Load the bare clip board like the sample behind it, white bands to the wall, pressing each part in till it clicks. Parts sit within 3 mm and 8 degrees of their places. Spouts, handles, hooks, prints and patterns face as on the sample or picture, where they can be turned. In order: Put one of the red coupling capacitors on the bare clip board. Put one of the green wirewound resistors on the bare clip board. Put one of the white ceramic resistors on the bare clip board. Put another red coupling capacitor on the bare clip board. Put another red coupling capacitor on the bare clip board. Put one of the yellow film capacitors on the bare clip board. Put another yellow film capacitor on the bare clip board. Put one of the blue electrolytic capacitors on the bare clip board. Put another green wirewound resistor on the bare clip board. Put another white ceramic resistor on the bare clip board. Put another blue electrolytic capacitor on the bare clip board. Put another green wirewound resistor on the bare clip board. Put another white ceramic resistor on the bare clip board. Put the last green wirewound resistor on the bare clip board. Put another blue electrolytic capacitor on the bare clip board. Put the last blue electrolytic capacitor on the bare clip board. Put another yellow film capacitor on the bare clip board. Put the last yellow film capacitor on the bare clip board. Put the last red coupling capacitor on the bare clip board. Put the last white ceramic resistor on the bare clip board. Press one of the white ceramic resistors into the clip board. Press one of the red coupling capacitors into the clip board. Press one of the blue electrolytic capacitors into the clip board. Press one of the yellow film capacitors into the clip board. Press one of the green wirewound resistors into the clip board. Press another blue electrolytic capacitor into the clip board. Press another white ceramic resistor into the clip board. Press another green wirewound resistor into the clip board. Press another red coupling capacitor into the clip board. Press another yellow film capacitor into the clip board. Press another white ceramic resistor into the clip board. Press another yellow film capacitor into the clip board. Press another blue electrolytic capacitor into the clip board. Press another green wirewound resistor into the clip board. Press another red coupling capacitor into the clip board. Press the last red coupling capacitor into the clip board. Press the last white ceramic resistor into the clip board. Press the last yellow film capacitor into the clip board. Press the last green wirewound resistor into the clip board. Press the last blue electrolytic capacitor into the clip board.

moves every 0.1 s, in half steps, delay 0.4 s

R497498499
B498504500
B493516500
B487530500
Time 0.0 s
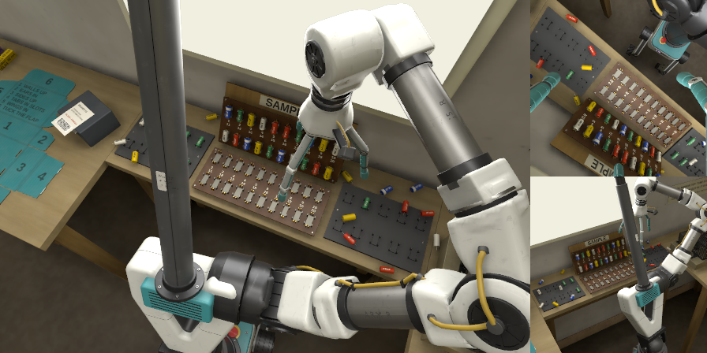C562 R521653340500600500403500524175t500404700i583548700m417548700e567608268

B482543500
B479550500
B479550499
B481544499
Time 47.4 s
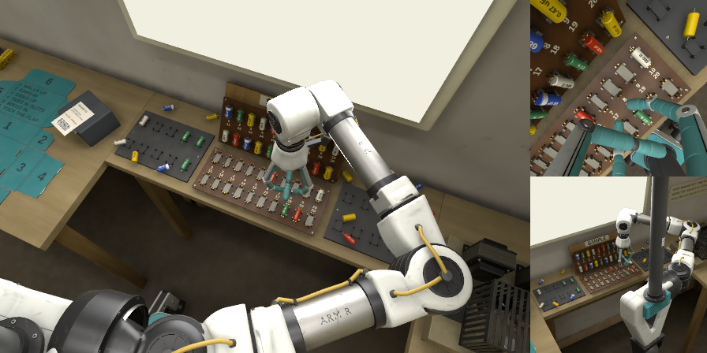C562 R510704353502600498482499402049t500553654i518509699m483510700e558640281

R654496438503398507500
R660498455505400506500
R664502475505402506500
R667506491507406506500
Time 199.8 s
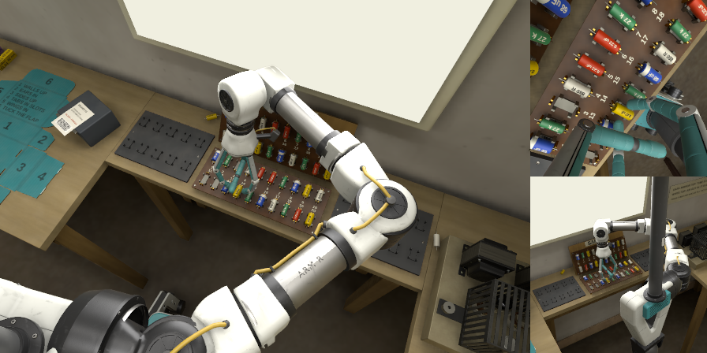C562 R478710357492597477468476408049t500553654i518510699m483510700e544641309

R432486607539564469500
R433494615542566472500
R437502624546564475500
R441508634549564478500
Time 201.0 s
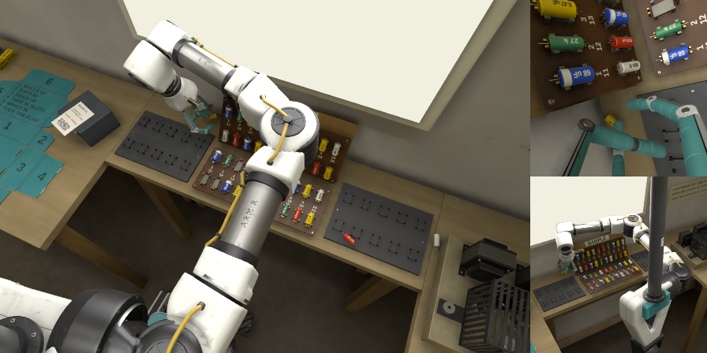C562 R456706410531592524411537474049t500553654i517510699m483510700e505629340

hold
hold
R496508506
R495518513500498500500
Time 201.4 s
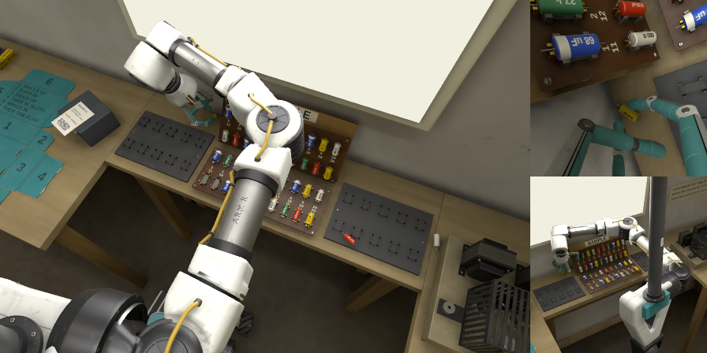C562 R456709417534590528410539482049t500553654i517510699m483510700e501632342

R493528514
R494530507
R496526502
R497518499
hold
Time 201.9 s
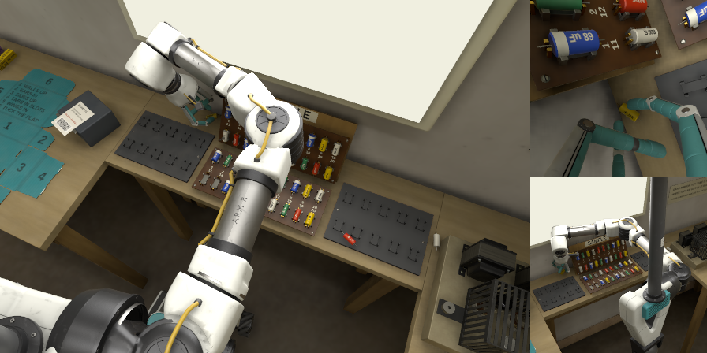C562 R456710418534590528410539482049t500553654i517510699m483510700e500632343

hold
hold
hold
Ri490495501m510495500
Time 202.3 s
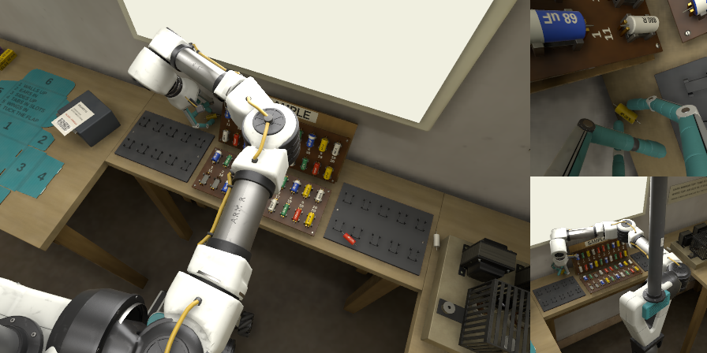C562 R455715420534590528410539481049t500553654i517510699m483510700e499635343

hold
Ri492496500
Ri492496498m507496498
Ri489496496m511496496
Ri485495495m514495495
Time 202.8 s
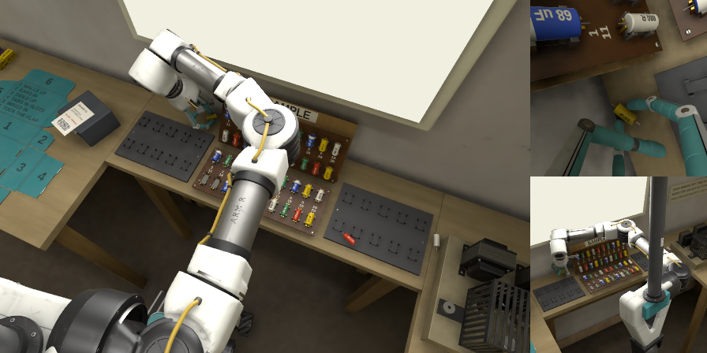C562 R455716420533590528410539481049t500553654i517510699m483510700e499635343

Ri483496494m517496494
Ri480497493m520497493
Ri479499492m523498492
hold
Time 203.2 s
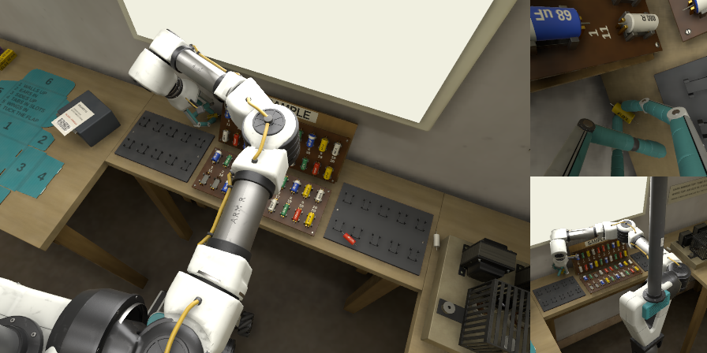C562 R455716420533590528410539481039t500553654i511504701m489504701e499635343

hold
R499492498
R499484498
R497476499
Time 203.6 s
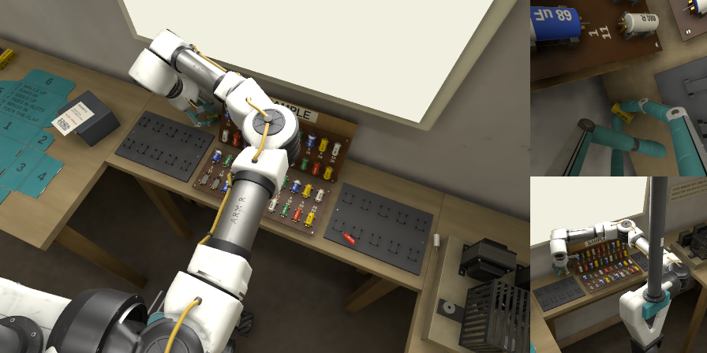C562 R455716420533590528410539481037t500553654i510503700m489504700e499635343

R496470495
R489470476499498498500
R483468448499496498500e516478493
R480466410495488498500e535474484
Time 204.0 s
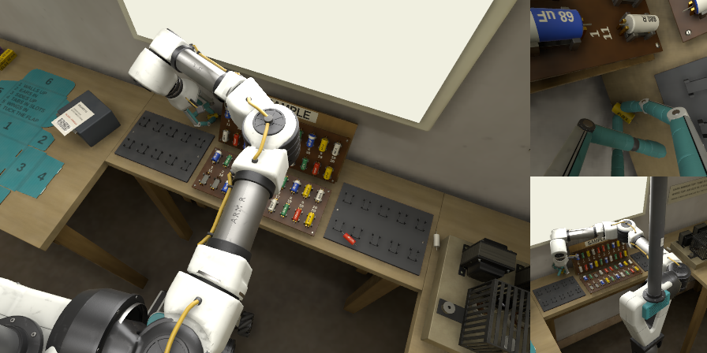C562 R455715420533590528410539481037t500553654i510504700m490504700e499635343

R481464379490480498500e552470475
R495464356486466498500e571470464
R512466346481454497500
R542472348476438495500
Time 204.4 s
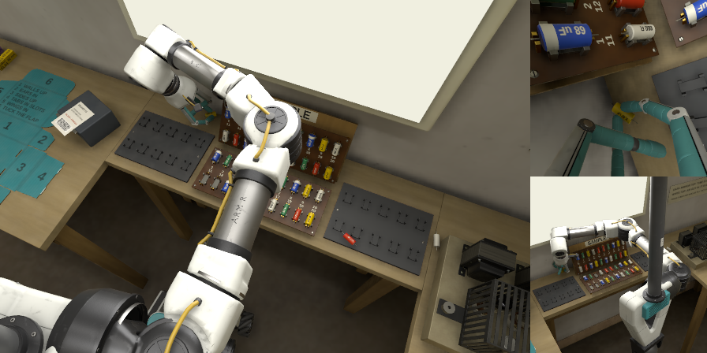C562 R454711417534590528410540480037t500553654i510504700m490504700e500632343

R569478360472424495500
R596490391469414494500
R612500426472412495500
R604514462476424495500
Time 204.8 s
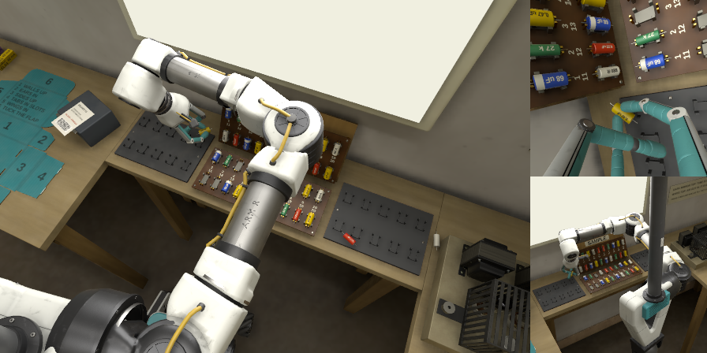C562 R453705396530591528415539464037t500553654i510504700m490504700e511627337

R583522485483442497500
R551520497488464499500
hold
R509502500497494499500
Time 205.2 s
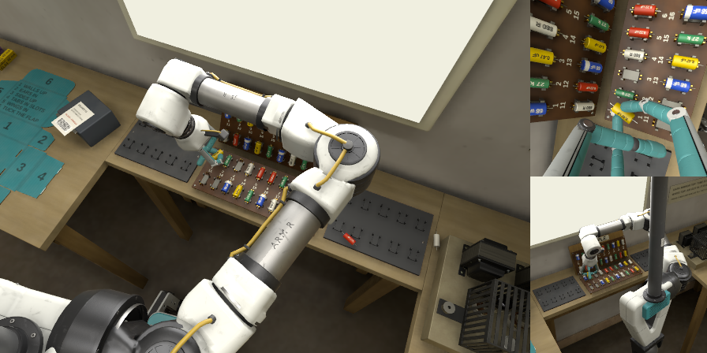C562 R463703379522594526437534431037t500553654i510504700m490504700e531626323

hold
hold
hold
R497504499502498499500
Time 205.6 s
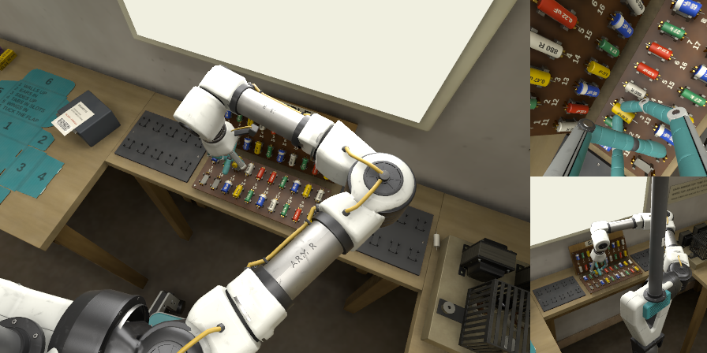C562 R476707376515596523462527411037t500553654i510504700m490504700e541628313

R498512501
R497516499
R497518499500498500500e503502497
R497514499e503502497
R497510499
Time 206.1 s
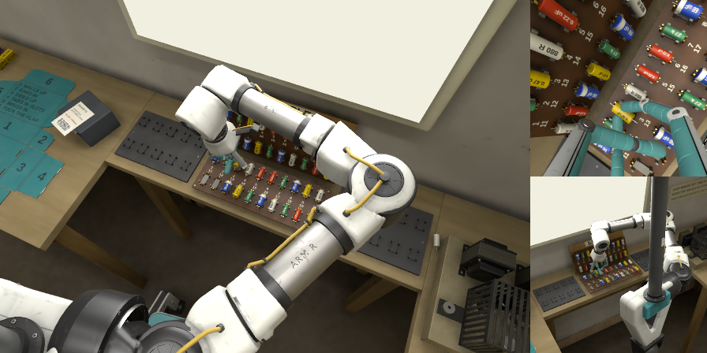C562 R477707376515596523463527411037t500553654i510504700m490504700e541628313

hold
hold
hold
Ri507504500m493504500
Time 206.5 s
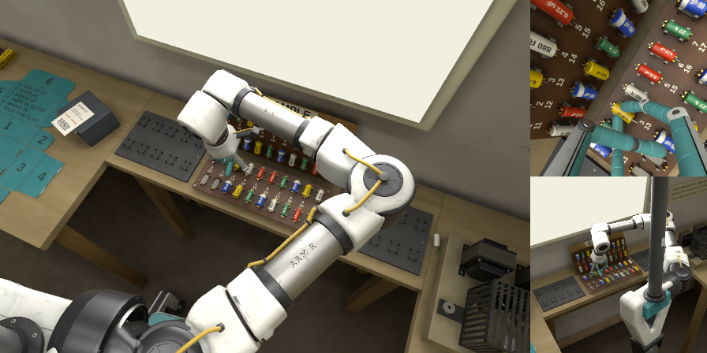C562 R477710376515596523464527411037t500553654i510504700m490504700e541629313

Ri513507500m487507500
Ri513507500m487507500
Ri507504500m493504500
Ri498500500m502501500
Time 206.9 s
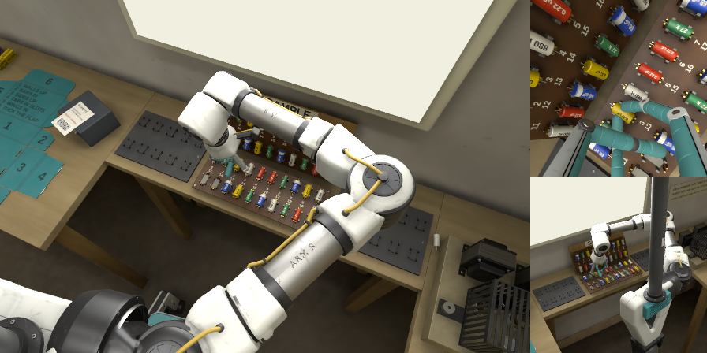C562 R477711376515596523464527411037t500553654i510504700m490504700e541629313

Ri494498500m506498500
Rm509497501
Rm505498500
Rm500500499
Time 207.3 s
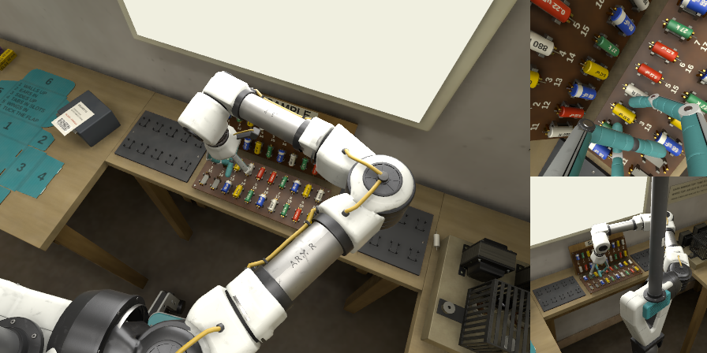C562 R477711376515596523464527411055t500553654i522511700m478511700e541629313

Ri501501500m497501499
R497498499
Rm498501500
hold
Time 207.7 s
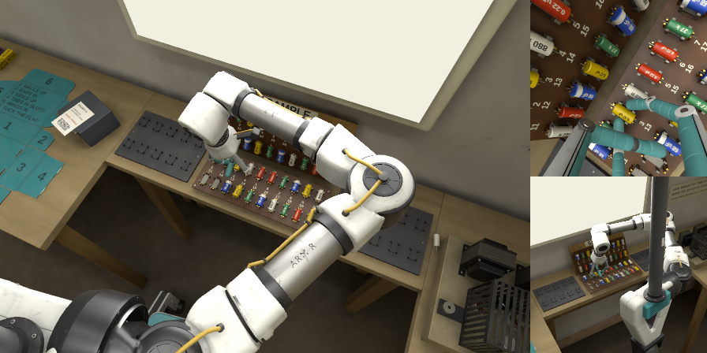C562 R477711376515596523464527411046t500553654i517509700m486508700e541629313

hold
R497488499
R500478496
R514464487497494499500
R535458471495486498500
R569456449490472498500
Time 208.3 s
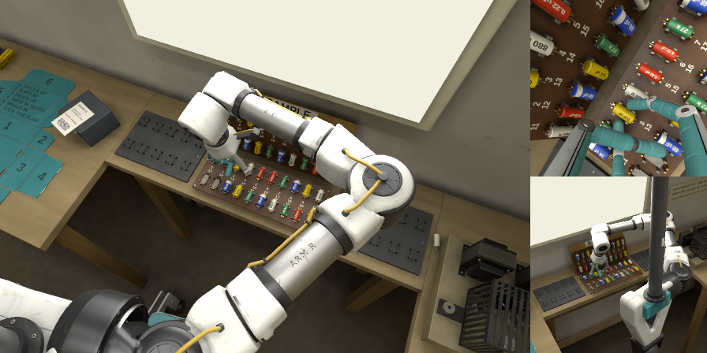C562 R477711376515596523464527411049t500553654i518510700m483510699e541629313

R600460429486458498500
R623468412481448497500
R634476403479442498500
R639484399479440498500e563516332
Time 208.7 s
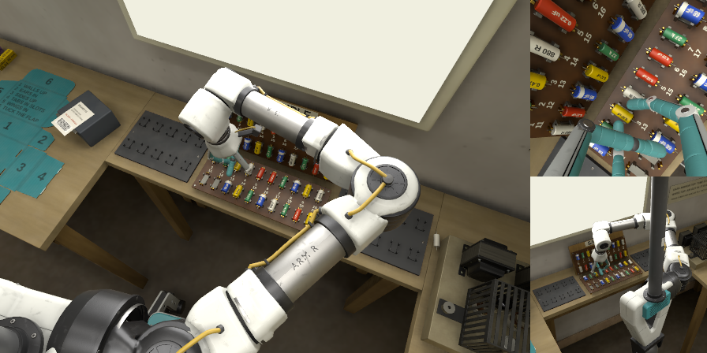C562 R479707374515596523467526409049t500553654i518510700m483510699e543628310

R642490395481438497500e550518327
R642494395482438499500
R642498395483436501500
R642504395483436501500
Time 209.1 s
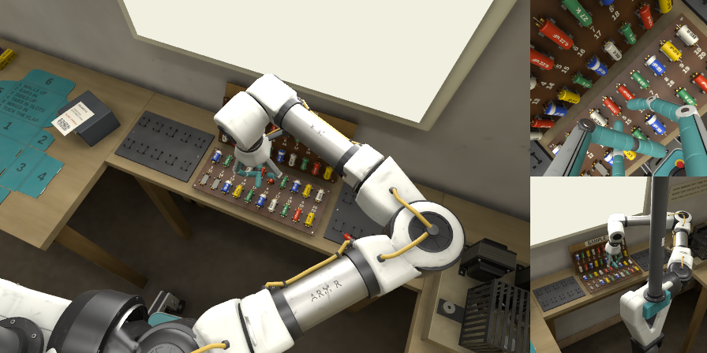C562 R497702362511598517491518402049t500553654i518510700m483510699e555628290

R641510398484436503500
R639516399484438503500
R630522404486442504500
R606530420488452503500
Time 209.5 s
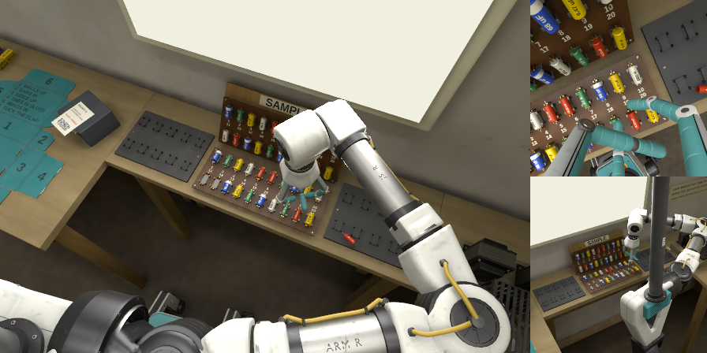C562 R520701345506599511525509404049t500553654i518510700m483510699e562631262

R579534441492464501500
R545528464494478501500
hold
hold
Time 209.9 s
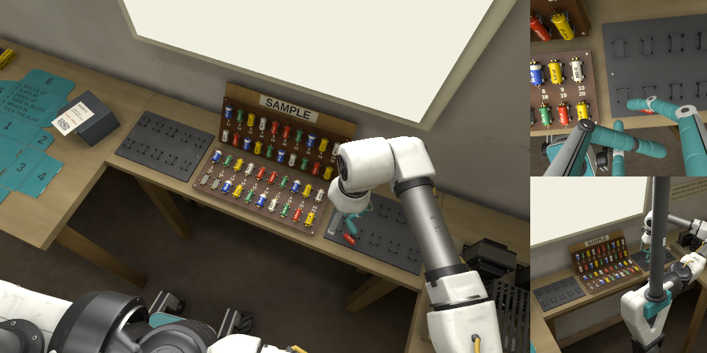C562 R540703331502600504552503415049t500553654i518510700m483510699e562636240

hold
hold
hold
hold
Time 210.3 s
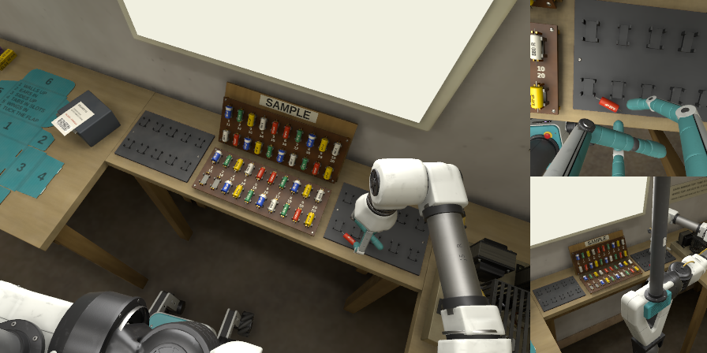C562 R552708321500600500568500427049t500553654i518510700m483510699e560637232

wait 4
R486496504
R476498506
R468498508
R465500509
R465500509
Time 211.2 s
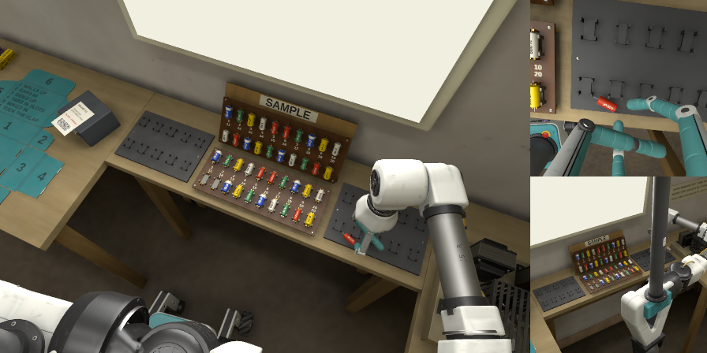C562 R553709321500600499568500427049t500553654i518510700m483510699e560637232

R465500509
R465502509
R463502510
R463504510
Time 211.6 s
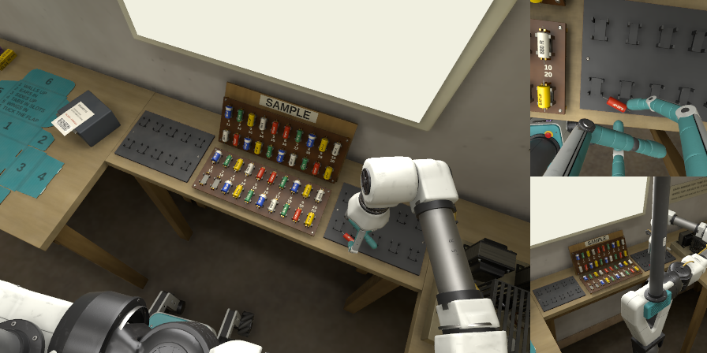C562 R548709322500600499568499427049t500553654i518510700m483510699e561637234

R466506511
R475510507
R486516502
R493514499
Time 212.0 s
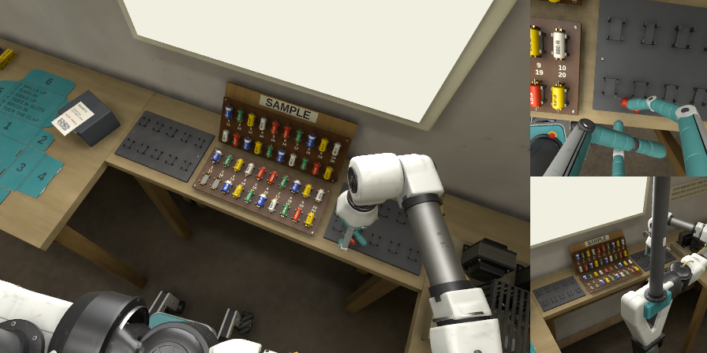C562 R543710324500600499568499427049t500553654i518510700m483510699e561637237

R497510499
R497504499
hold
R500498496
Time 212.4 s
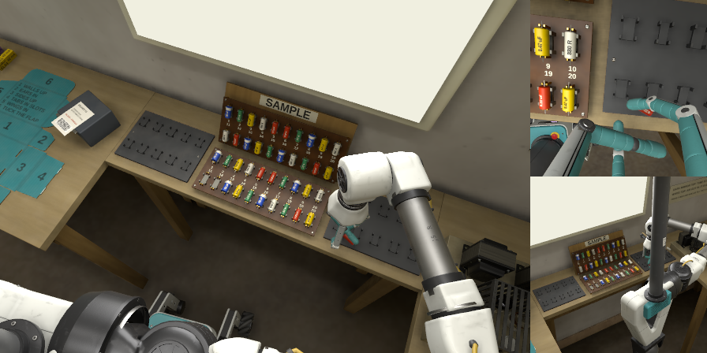C562 R539712325500600499568499427049t500553654i518510700m483510699e562637240

R505498491
R508498488
R510498487
R510498487
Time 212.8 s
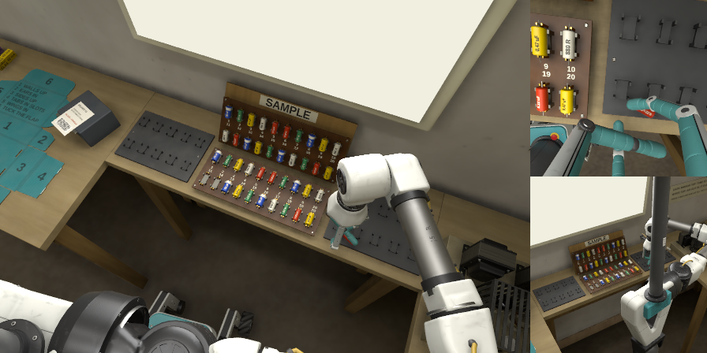C562 R539713325500600499568499427049t500553654i518510700m483510699e562637240

R510498487
R510496487
R509496485
R507496486
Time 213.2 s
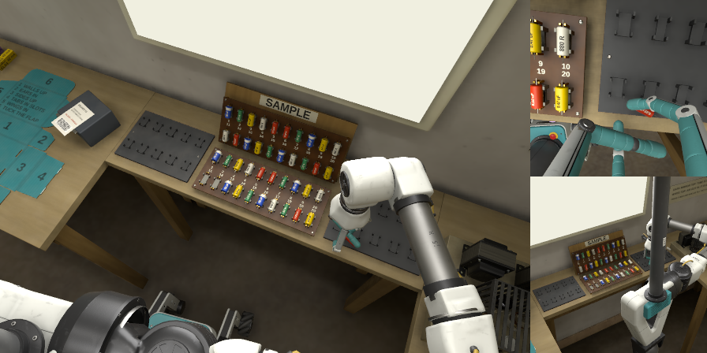C562 R541713324500600499568500427049t500553654i518510700m483510699e561637238

R508498488
R505498491
R502496495
R498490496
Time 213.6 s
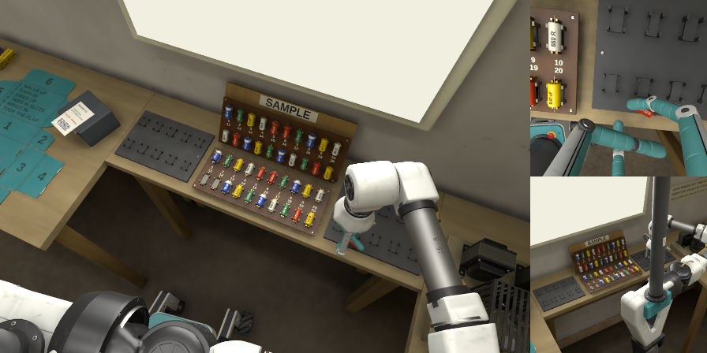C562 R543713322500600499568500427049t500553654i517510700m483510699e561637235

R501484497
R515480500
R533478501
R545478502
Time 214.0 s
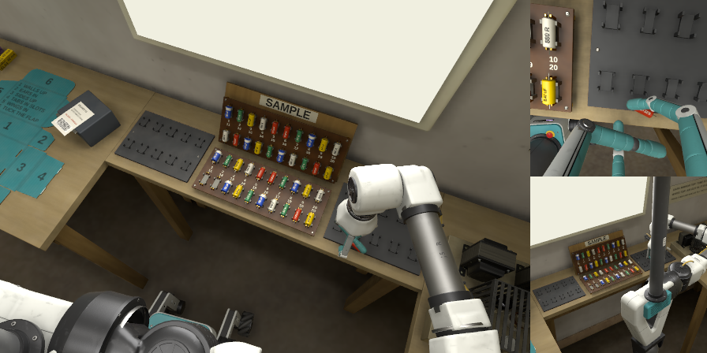C562 R544713320500600499568500427049t500553654i517510700m483510699e561637234

R548480500
R535484500
hold
hold
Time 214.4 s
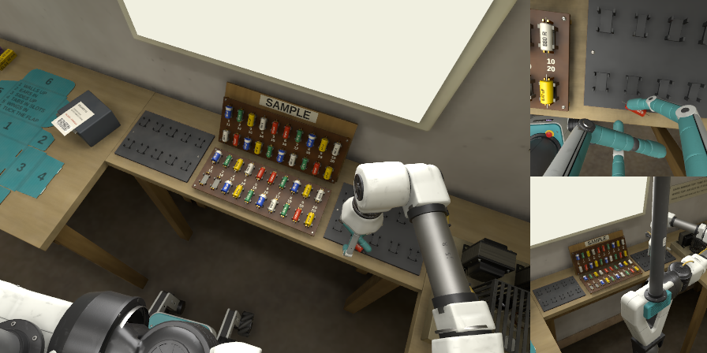C562 R547710321500600499568500427049t500553654i517510700m483510699e560637233

hold
hold
R489508494500498500500
R482518488500496500500
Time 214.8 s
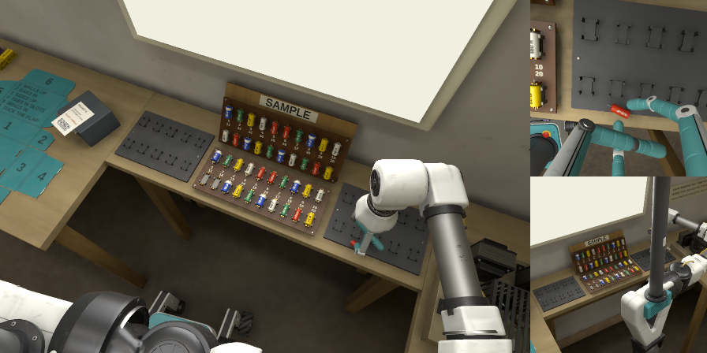C562 R553709321500600499568500427049t500553654i517510700m483510699e560637232

R482528488
R488528492
R492524497
R497518499
R497510499
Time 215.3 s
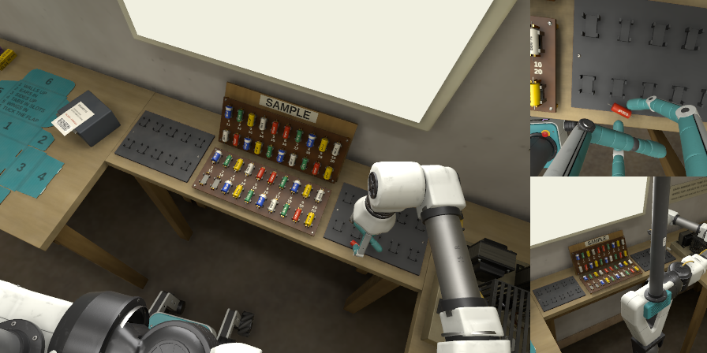C562 R551710320500600499569499428049t500553654i517510700m483510699e560637232

hold
hold
hold
Ri492496500m508496500
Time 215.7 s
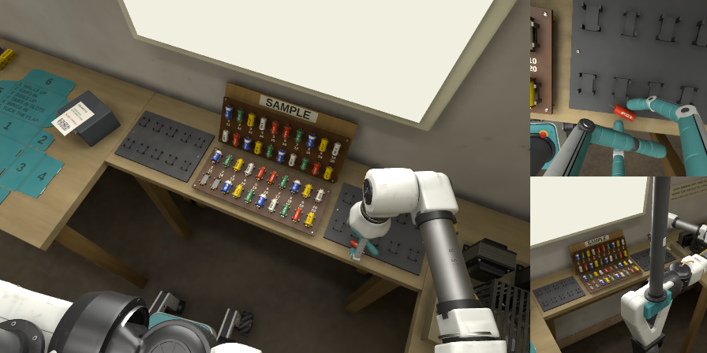C562 R551715319500600499570500428049t500553654i517510700m483510699e560637231

hold
hold
Ri496498500m503498500
Ri494497499m505498500
Ri492496498m507497499
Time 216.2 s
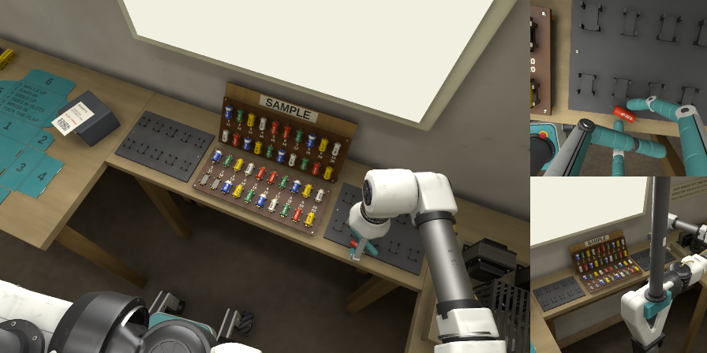C562 R551715319500600499570500428049t500553654i517510700m483510699e560637231

Ri491496497m509497498
Ri490497496m511498496
Ri489499495m512499495
hold
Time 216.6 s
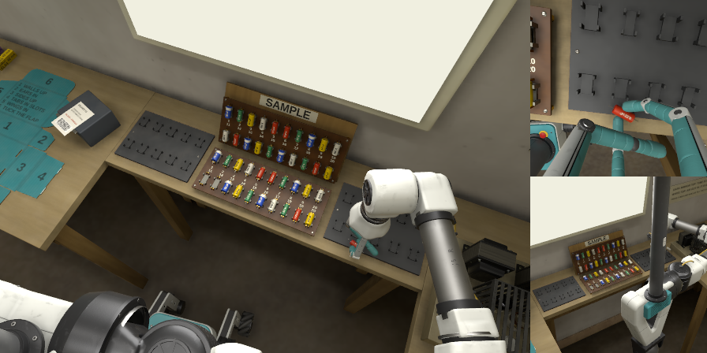C562 R551715319500600499570500428040t500553654i512506700m488506700e560637231

hold
hold
R497490499
R497484499
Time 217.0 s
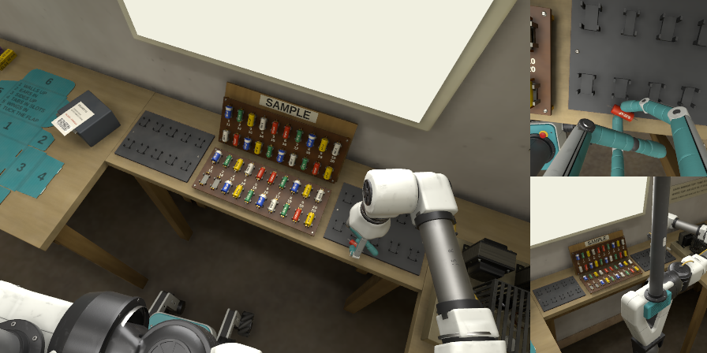C562 R551715319500600499570500428038t500553654i511504700m489505700e560637231

R497474499
R496470500
R481462506500506500500
R462460517499514498500
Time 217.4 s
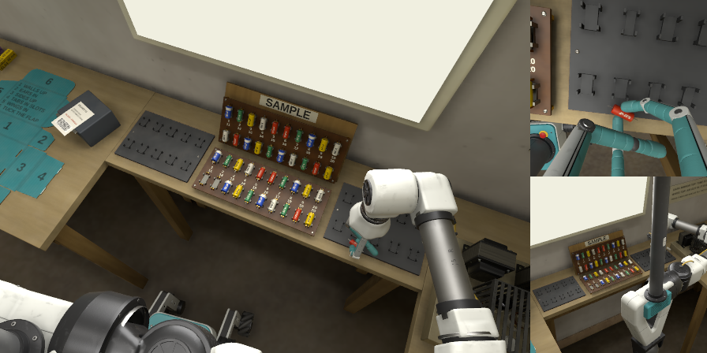C562 R551715319500600499570500428038t500553654i511504699m490505699e560637231

R430460534498526496500
R399462549498536495500
R374468561498546495500
R359474567497552493500
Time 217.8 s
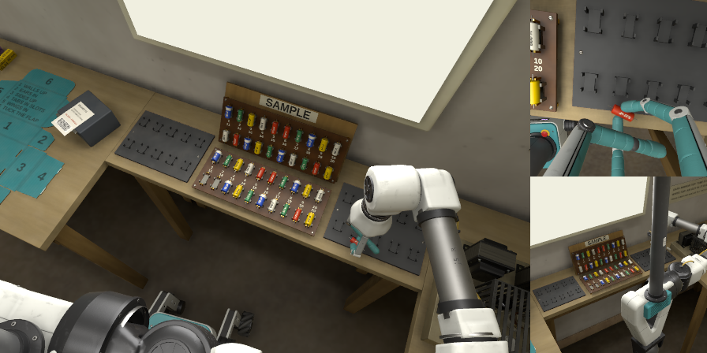C562 R550712320500600499570500428038t500553654i511504699m490505699e560637232

R352480571497556493500e501486649
R349486570497558493500e489482661
R350490571499558492500
R349492570500558491500
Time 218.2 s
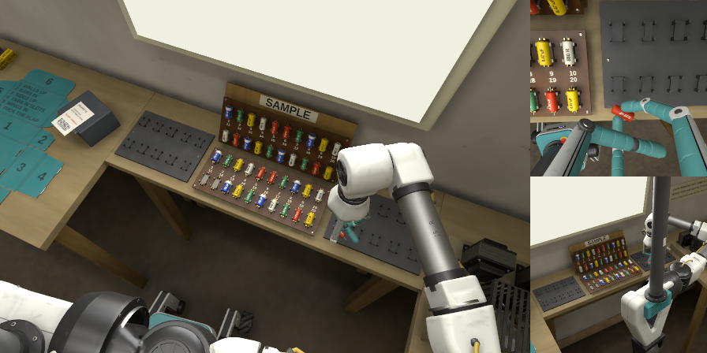C562 R537705326502600498556497417038t500553654i511504699m490505699e562636243

R347496570500558491500
R347498570500558491500e434490670
R348502572500558491500e422490664
R350504571502558490500e408494657
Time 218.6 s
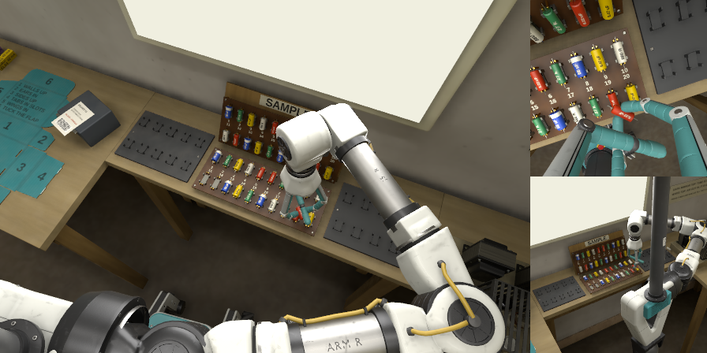C562 R514703338505600495527494404038t500553654i511504699m490505699e561634269

R354510570502556490500e403494642
R362514564503552492500e401502626
R385520551503544492500
R412524539504534494500
